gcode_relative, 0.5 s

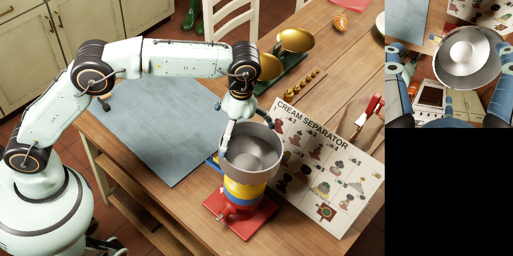R 389 -429 396, 1 -1 -100, -26 -97 1, 142, tips 0 -93 140, 83 47 138, -82 47 138. Base. Camera -224 -810 1303, 46 41 -78, 66 -75 0

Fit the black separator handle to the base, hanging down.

G91 G1 X-3.5 Y103.9 Z0.2 A0.0 B0.3 C46.1 S136.4
M100 (thumb) 0.0 9.7 2.7
M100 (index) -13.3 -7.2 3.9
M100 (middle) 13.3 -8.0 3.8
